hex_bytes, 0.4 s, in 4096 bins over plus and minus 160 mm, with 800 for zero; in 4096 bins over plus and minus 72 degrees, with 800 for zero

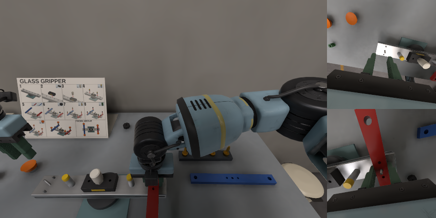R -31 434 192, -1 100 0, 100 1 1, 32. L -384 317 213, 1 100 -1, 100 -1 0, 31. Base. Camera 535, 0 61 79, 100 0 0

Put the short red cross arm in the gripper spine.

8037FF801800800800985800800800800800800B8C800800800
